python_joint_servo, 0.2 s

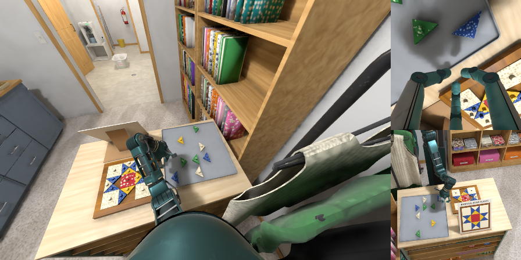R joints -32 30 94 -44 -112 -116, 494 176 916, 0 0 -100, -60 80 0, 23, tips 0 -20 152, 17 10 152, -17 10 152. Torso joints 675. Base. Camera 111 -2 1571, 69 -1 -72, -2 -100 0
arm.servo_j([-0.557, 0.522, 1.636, -0.762, -1.961, -2.024])
arm.gripper.move(0.023)
arm.move_thumb(0.000, -0.020, 0.152)
arm.move_index(0.017, 0.010, 0.152)
arm.move_middle(-0.017, 0.010, 0.152)
torso.move(0.675)
base.move(0.000, 0.000, 0.000)

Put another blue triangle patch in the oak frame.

arm.servo_j([-0.419, 0.528, 1.622, -0.768, -1.967, -2.009])
arm.move_middle(-0.016, 0.009, 0.152)
